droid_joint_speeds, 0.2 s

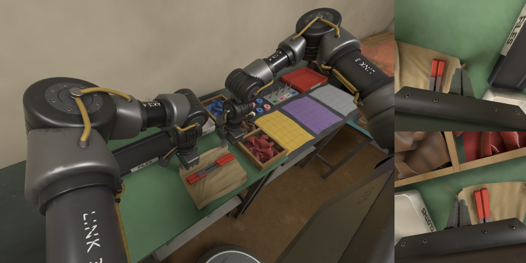R joints 104 26 -123 116 -60 -5 90, 479 -205 49, 9 0 -100, -99 7 -9, 2. L joints 99 -5 -114 93 -65 3 95, 492 -14 50, 9 0 -100, 100 -3 9, 2. Torso joints 754. Base. Camera 198 175 615, 52 -43 -74, -60 -80 5

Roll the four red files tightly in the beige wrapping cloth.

[0.05, 0.03, 0.02, 0.28, -0.04, -0.22, 0.22, 0.98, 0.05, -0.03, 0.03, 0.23, -0.07, -0.18, 0.23, 0.98, 0.000, 0.000, 0.000, 0.00]
